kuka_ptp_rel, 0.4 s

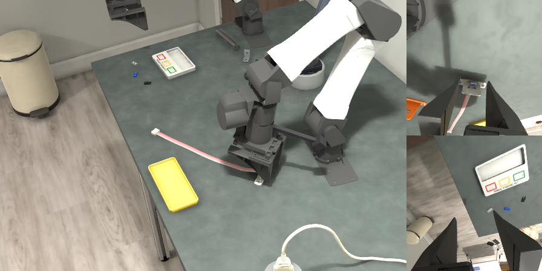R joints 1 25 75 80 91 0, 397 -295 117, -1 -2 -100, -2 100 -2, 75. L joints -6 -23 144 54 85 -46, 210 333 27, 12 -8 -99, 64 77 1, 54. Camera 492 1200 950, -11 -74 -66, -97 23 -9

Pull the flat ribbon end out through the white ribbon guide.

L: PTP_REL {A1 -0.27, A2 -0.13, A3 0.16, A4 -0.06, A5 -0.18, A6 -0.08}
L: GRIP(43.5)
